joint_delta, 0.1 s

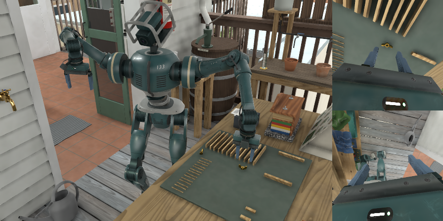R joints -10 128 33 112 -49 92 -143, 350 -300 326, 0 0 -100, 0 -100 0, 110. L joints -44 132 -2 78 -39 53 155, 450 527 79, 0 0 -100, 20 98 0, 50. Torso joints 365. Base. Camera 1591 449 920, -85 -21 -47, -23 97 -3

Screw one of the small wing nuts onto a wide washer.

L466498508500500470502500
